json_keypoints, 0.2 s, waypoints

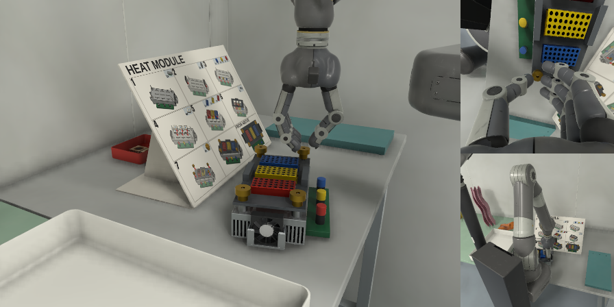R 376 84 117, 0 0 -100, 80 59 0, 13, tips 0 -19 176, 30 18 178, 0 17 178, -30 17 178. Base. Camera -67 699 361, 69 -64 -35, -68 -73 0
{"arm": {"points": [375.3, 83.9, 237.4, 362.5, 74.3, 117.3, 389.2, 93.9, 117.5], "thumb": [0.0, -19.4, 175.8], "index": [30.3, 17.5, 177.8], "middle": [0.0, 17.0, 178.1], "ring": [-30.3, 17.3, 178.0]}, "base": [0.0, 0.0, 0.000]}

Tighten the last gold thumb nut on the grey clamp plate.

{"arm": {"points": [377.3, 84.7, 228.3, 364.4, 75.0, 108.2, 391.2, 94.7, 108.4], "thumb": [0.0, -19.5, 175.9], "index": [30.3, 17.2, 178.5], "middle": [0.0, 17.2, 177.8], "ring": [-30.3, 17.5, 178.5]}, "base": [0.1, 0.0, 0.000]}
